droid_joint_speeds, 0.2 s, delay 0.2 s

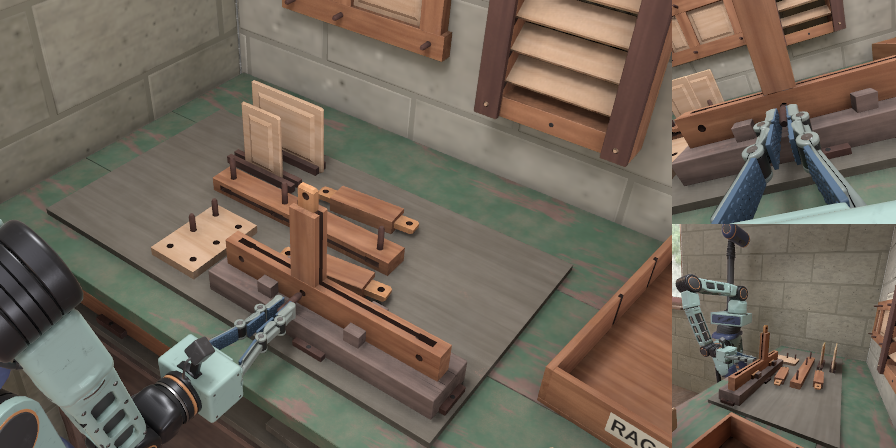R joints 115 84 14 110 89 75 -12, 248 -412 81, 95 -32 0, -32 -95 0, 9. Torso joints 440. Base. Camera -476 -742 878, 74 25 -62, 33 -94 2

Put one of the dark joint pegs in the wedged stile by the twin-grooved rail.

[-0.03, 0.01, 0.03, -0.01, 0.03, -0.02, 0.00, 1.00, 0.000, 0.000, 0.000, 0.00]
